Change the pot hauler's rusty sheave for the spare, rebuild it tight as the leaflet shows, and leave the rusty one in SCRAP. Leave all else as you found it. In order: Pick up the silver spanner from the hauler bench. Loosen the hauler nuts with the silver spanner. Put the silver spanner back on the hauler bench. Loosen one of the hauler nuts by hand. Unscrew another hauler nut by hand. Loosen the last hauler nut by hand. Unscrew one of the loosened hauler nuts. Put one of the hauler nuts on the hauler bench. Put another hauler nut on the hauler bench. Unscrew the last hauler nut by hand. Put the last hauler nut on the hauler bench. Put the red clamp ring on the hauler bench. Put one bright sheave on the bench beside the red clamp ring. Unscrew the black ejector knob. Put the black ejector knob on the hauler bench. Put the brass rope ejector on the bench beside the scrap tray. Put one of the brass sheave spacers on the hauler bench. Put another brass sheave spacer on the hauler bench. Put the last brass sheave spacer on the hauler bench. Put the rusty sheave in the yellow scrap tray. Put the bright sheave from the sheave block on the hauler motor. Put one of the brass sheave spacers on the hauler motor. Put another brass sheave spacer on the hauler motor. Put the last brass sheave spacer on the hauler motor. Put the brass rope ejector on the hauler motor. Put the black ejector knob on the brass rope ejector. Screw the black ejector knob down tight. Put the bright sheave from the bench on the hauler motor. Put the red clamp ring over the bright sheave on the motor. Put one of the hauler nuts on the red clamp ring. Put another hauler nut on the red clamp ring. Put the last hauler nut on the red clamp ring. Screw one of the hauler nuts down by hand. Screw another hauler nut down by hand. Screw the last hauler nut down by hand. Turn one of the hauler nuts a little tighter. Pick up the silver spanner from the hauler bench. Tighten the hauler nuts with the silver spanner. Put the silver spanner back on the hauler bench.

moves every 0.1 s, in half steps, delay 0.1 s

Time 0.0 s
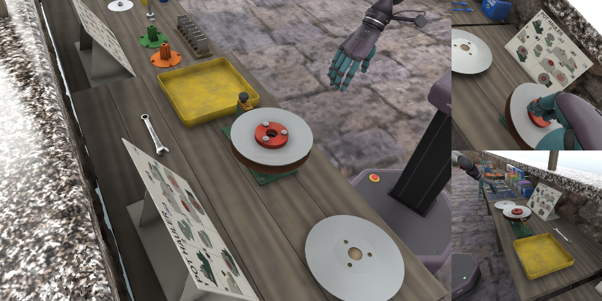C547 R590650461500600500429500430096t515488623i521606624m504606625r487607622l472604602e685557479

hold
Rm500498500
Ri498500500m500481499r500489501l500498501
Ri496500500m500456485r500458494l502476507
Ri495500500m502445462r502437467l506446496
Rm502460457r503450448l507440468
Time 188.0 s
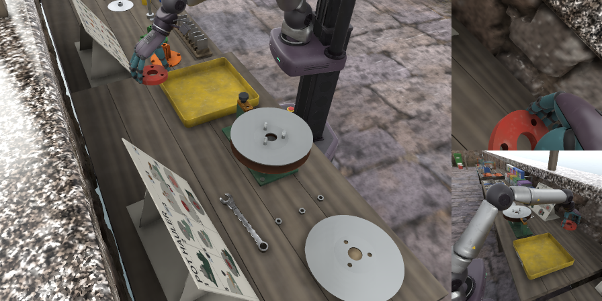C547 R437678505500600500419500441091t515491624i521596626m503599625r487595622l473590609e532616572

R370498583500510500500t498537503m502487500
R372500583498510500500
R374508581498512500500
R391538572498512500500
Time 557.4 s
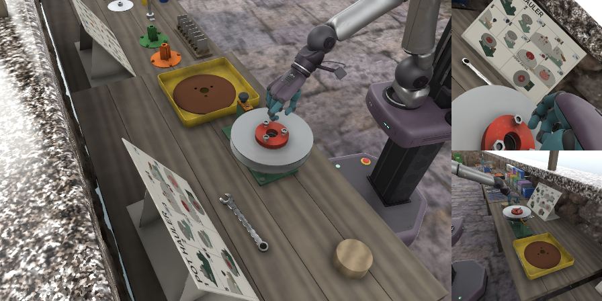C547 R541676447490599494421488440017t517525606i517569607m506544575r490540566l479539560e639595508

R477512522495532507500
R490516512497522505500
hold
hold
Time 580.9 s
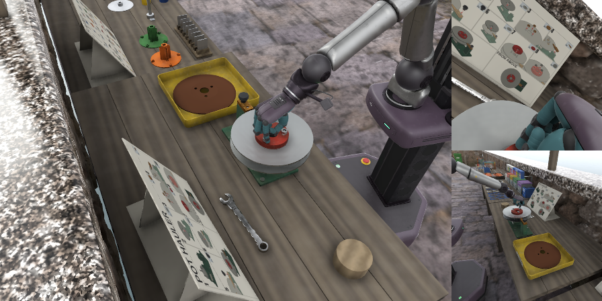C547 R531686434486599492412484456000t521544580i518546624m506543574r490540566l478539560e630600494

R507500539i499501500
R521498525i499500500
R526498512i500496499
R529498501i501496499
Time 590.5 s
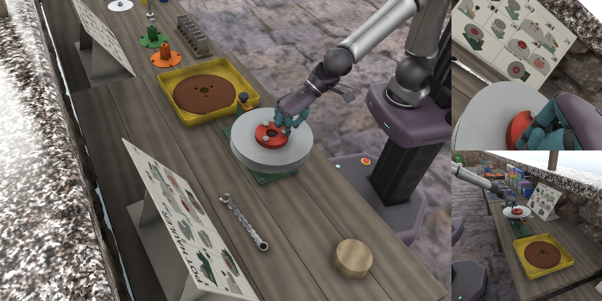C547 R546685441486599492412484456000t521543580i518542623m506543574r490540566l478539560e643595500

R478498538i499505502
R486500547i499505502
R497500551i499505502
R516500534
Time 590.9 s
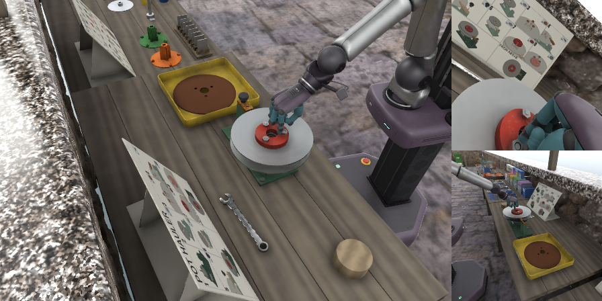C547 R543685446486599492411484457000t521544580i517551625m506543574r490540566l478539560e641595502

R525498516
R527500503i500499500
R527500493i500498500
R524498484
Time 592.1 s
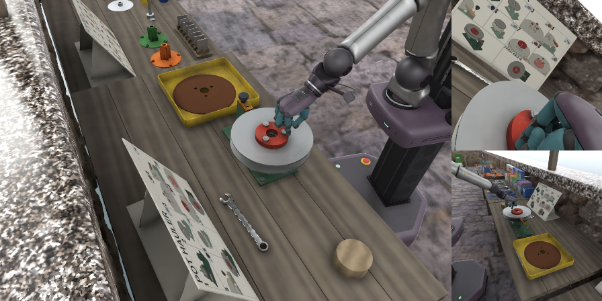C547 R546685441486599493412484456000t521544580i518543623m506543574r490540566l478539560e643595500

Ri498508503
Ri498509503
hold
hold
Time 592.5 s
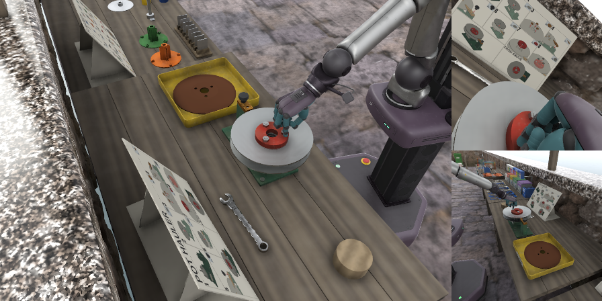C547 R546686441486599492412484456000t521544580i517549625m506543574r490540566l478539560e642595500

R490498512
R483498519i499502500
R480498528
R483500533i500499500
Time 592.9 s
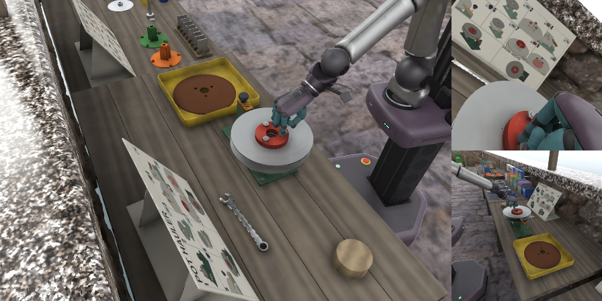C547 R544685442486599492412484456000t521544580i516553626m506543574r490540566l478539560e642595500

R494500536
R506500534i500498499
R517498526
R523498516i500497499
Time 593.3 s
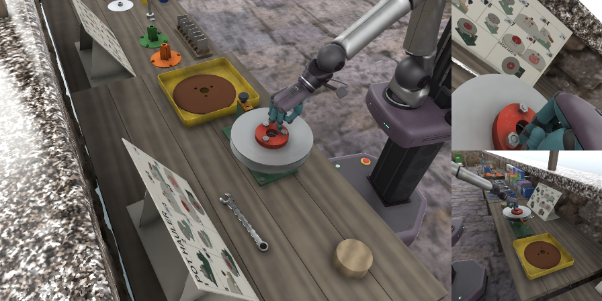C547 R543686447486599493411484456000t521544580i517551625m506543574r490540566l478539560e641595503

R527498505
R527498493
R523498482i500498499
R518498475i500498499
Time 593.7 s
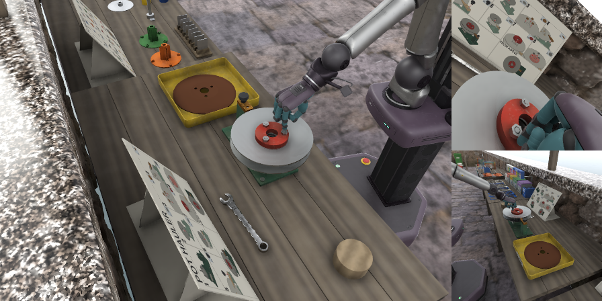C547 R547685448486599493411484457000t521544580i517549625m506543574r490540566l478539560e644594504

R510498466i500498500
R499498468
R486500476i500501501
R478500488
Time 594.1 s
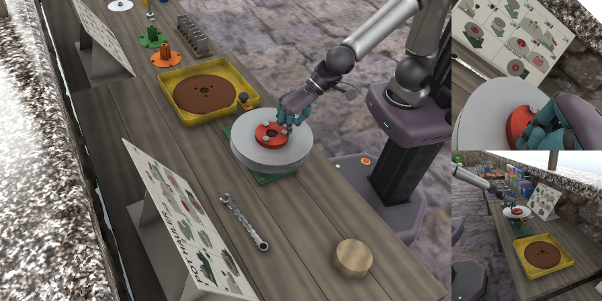C547 R548685443486599493411484456000t521544580i518543623m506543574r490540566l478539560e645594502

R474500500i499504501
R472498513
R474498525i498509503
R476498539i498509503
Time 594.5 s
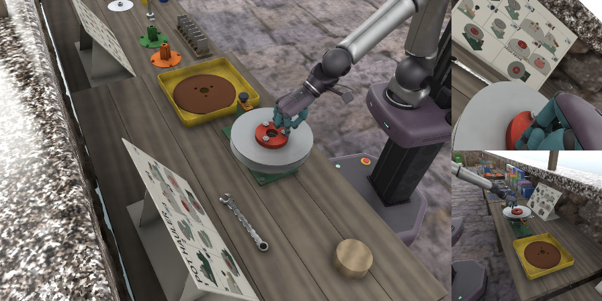C547 R546686441486599492412484456000t521543581i518542622m506543574r490540566l478539560e642595500

R486500547i498509503
R503508542
R517508526
R525500514i500499500
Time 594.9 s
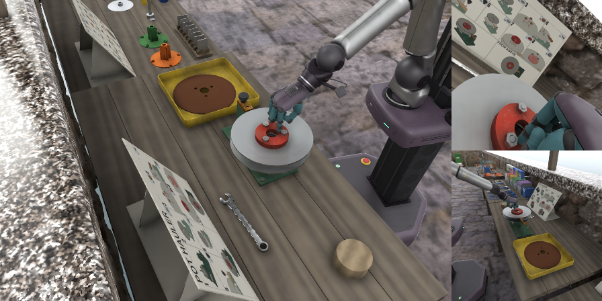C547 R544686448486599492411484457000t521544580i516552626m506543574r490540566l478539560e641595503

R527496505i501497499
R530498495i501496499
R524498484i500498500
R520498474i500498499
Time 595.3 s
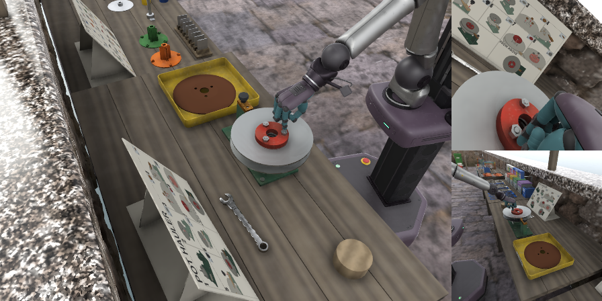C547 R547686448486599493411484457000t521544580i517550625m506543574r490540566l478539560e645594504

R510498464
R501496461
R488498476i499504501
R478500488i499505502
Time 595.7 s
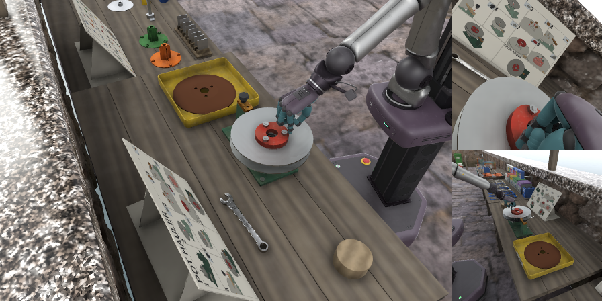C547 R548685443486599493411484456000t521543580i518544623m506543574r490540566l478539560e645594502

R474498500i499506502
R470500513
R474500527i499505502
R478500538
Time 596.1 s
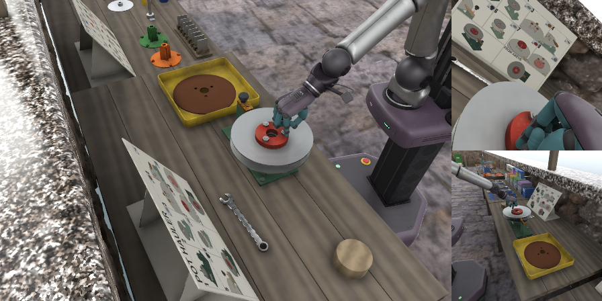C547 R545685442486599492412484456000t521544580i518546624m506543574r490540566l478539560e641595501

R491504544i499505502
R504506536
R517506526i499504501
R523500516
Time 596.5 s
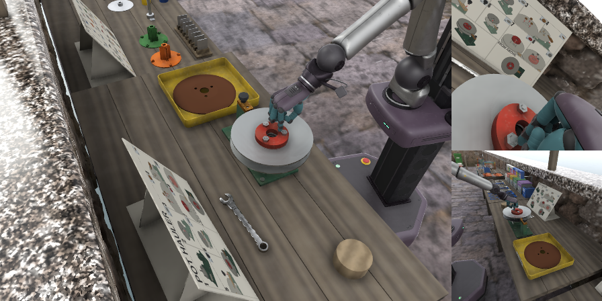C547 R543686447486599492411484457000t521544580i517549625m506543574r490540566l478539560e641595503

R529498505i500501500
R530498495
R523498482i500501500
R518498475
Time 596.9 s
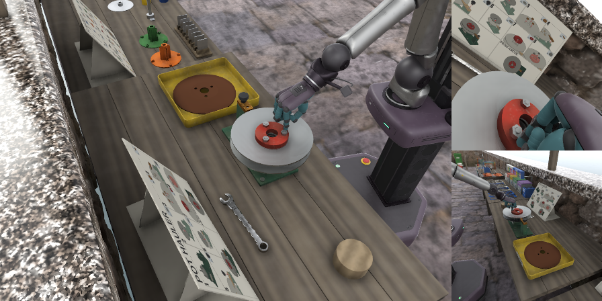C547 R548686448486599493411484457000t521544580i518546624m506543574r490540566l478539560e645594504

R509498468i500502501
R497498472
R486498480
R478500488
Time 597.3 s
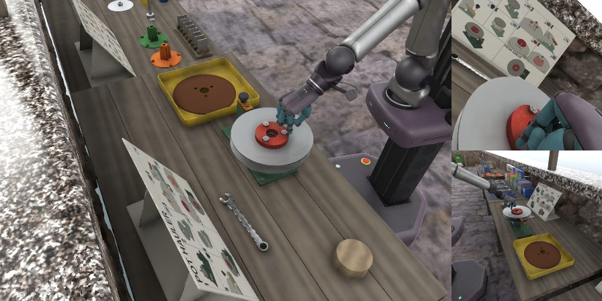C547 R548685443486599493411484456000t521544580i518543623m506543574r490540566l478539560e645594502

R472500501i499506502
R469500511i498507502
R464500516i498508503
R460496515i497513504
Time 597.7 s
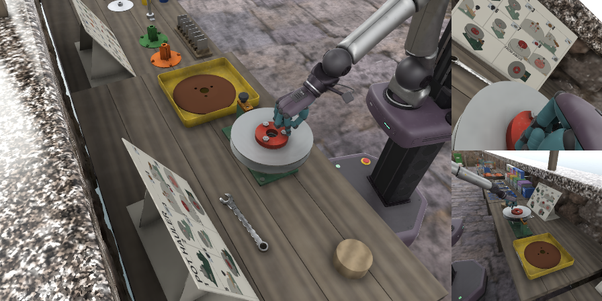C547 R546686441487599492412485456000t521543581i519539621m506543574r490540566l478539560e642595501

R462482517i497516505
R467464520502502502500i496518507
R460452529504502497500i496521508
R466452528506500489500i498507502
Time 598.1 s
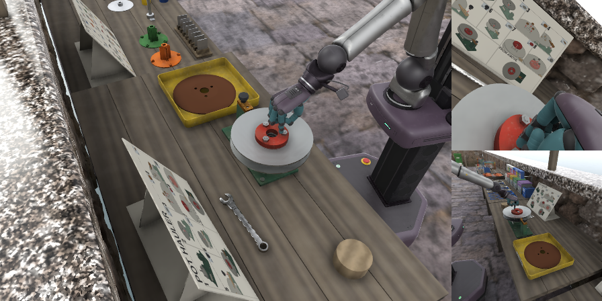C547 R540682444487599493411485457000t521544580i516552626m506543574r490540566l478539560e640596502

R467452532509500484500i500497499
R464458537509498480500i501495499
R466466536509498482500i501497499
R471476531506500485500
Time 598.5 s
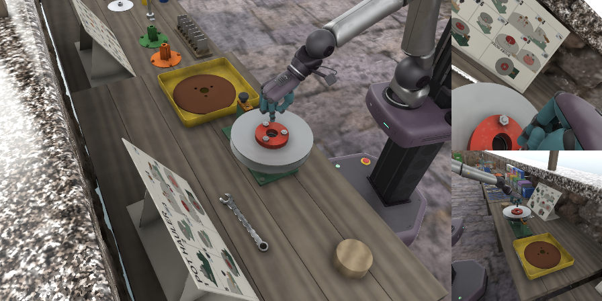C547 R536676448494600497410494456000t521544580i517549625m506543574r490540566l478539560e637596503

R483484521505500491500
hold
Ri500499500
hold
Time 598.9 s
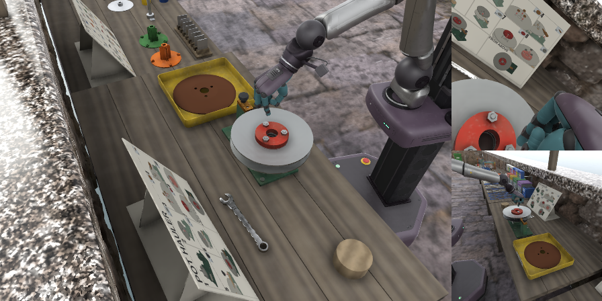C547 R533674451500600500410500456000t521544580i518548625m506543574r490540566l478539560e634597504

R500498502
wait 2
R506504501497500505500
R512510498495500509500
R518518497493500515500
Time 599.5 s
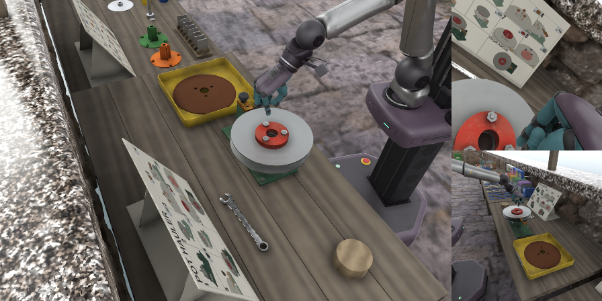C547 R533674451499600499410499456000t521544580i518547624m506543574r490540566l478539560e634597504

R522520496491500520500
R522520498491500520500
R520516499491500516500
hold
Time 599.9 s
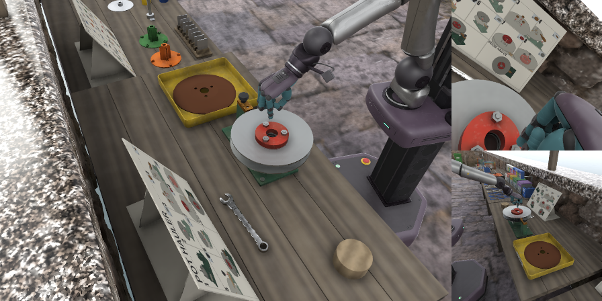C547 R535677450491599496411490456000t521544580i518547624m506543574r490540566l478539560e638596504

hold
hold
hold
hold
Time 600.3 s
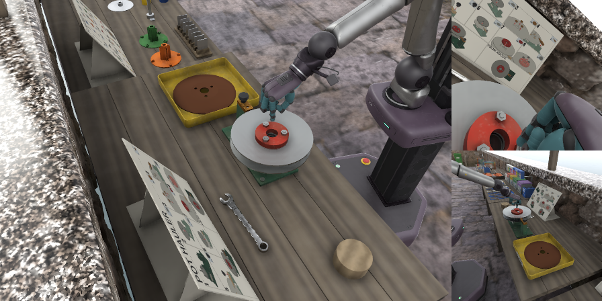C547 R537678450487599493411485456000t521544580i518547624m506543574r490540566l478539560e639595505

R503514504500498502500
R505530503
R505544503
R502544502
R492532503
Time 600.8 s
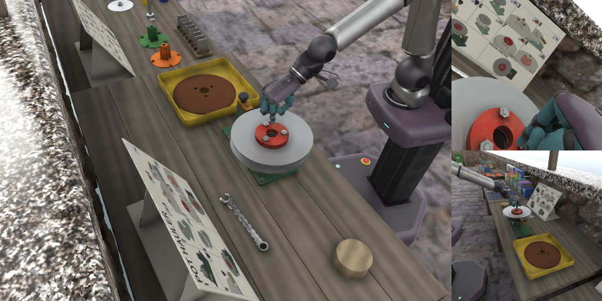C547 R537682450486599493412484456000t521544580i518547624m506543574r490540566l478539560e638596505

R481516507
R473506507
R469500507
R471498511i499501500
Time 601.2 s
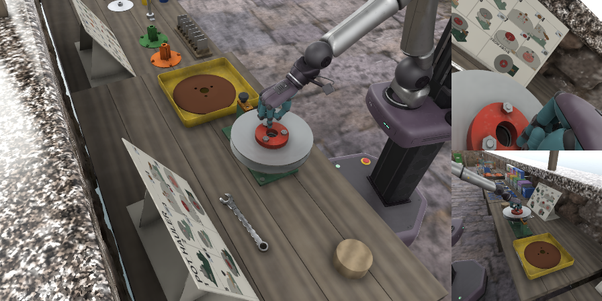C547 R534686450486599493412484455000t521544580i518545624m506543574r490540566l478539560e634597504

R471498521i499504501
R477496532i499504501
R485498543i499503501
R500498547i499504501
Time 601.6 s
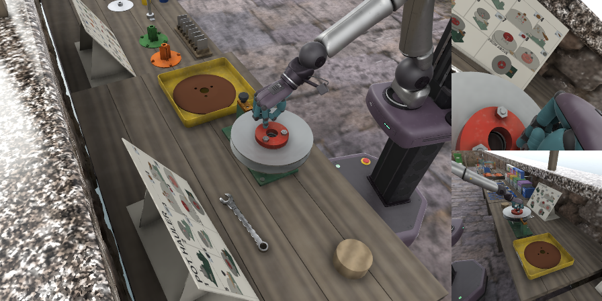C547 R531686450486599493412484455000t521544580i517547624m506543574r490540566l478539560e631598505

R516500536
R526498520i500501500
R530498507i500502501
R530500497
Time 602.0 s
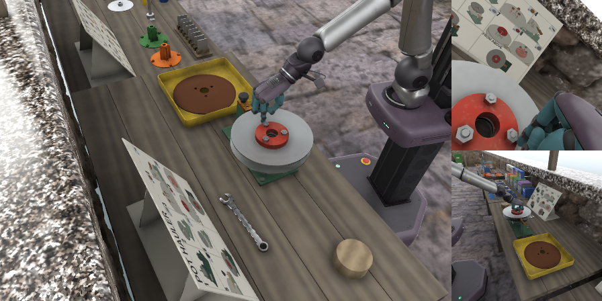C547 R532686457486599493412484456000t521544580i517547624m506543574r490540566l478539560e634597508

R528500487i500502501
R521498478i500501500
R511498470i500501500
R502498463i500501500
